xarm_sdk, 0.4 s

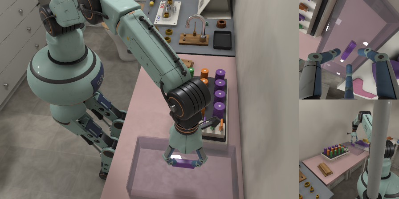R 485 -421 139, 0 0 -100, 8 -100 0, 50, tips 0 -33 146, 28 17 146, -29 16 147. Base. Camera 499 -810 814, -17 65 -74, 98 18 -7
arm.set_servo_cartesian([485.3, -420.8, 139.3, -179.9, 0.2, 4.6])
arm.set_gripper_position(301)
arm.move_thumb(0.0, -33.3, 146.3)
arm.move_index(28.5, 16.7, 146.2)
arm.move_middle(-28.8, 16.5, 146.7)
base.move(0.0, 0.0, 0.0)

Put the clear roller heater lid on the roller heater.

arm.set_servo_cartesian([483.4, -423.3, 138.9, -179.9, 0.2, 1.3])
arm.set_gripper_position(302)
arm.move_thumb(0.0, -34.1, 146.5)
arm.move_index(28.3, 16.1, 146.9)
arm.move_middle(-28.6, 16.7, 146.5)
